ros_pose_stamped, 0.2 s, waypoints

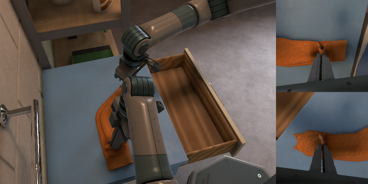R 633 -84 878, 14 -5 -99, 31 95 0, 4. L 592 150 880, 24 20 -95, -64 77 0, 3. Base. Camera 405 458 1604, 20 -58 -79, -94 -33 0
right_pose: {position: {x: 0.6332, y: -0.0837, z: 0.8778}, orientation: {x: 0.158, y: 0.985, z: -0.012, w: 0.072}}
right_gripper: {position: 0.0045}
left_pose: {position: {x: 0.5922, y: 0.1502, z: 0.8804}, orientation: {x: -0.335, y: 0.929, z: 0.056, w: 0.148}}
left_gripper: {position: 0.0033}
base: {forward: 0.0000, left: 0.0000, turn_left: 0.000}

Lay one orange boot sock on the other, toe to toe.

right_pose: {position: {x: 0.6308, y: -0.0923, z: 0.8758}, orientation: {x: 0.154, y: 0.985, z: -0.012, w: 0.072}}
right_gripper: {position: 0.0335}
left_pose: {position: {x: 0.5875, y: 0.1549, z: 0.8783}, orientation: {x: -0.336, y: 0.929, z: 0.052, w: 0.146}}
left_gripper: {position: 0.0323}
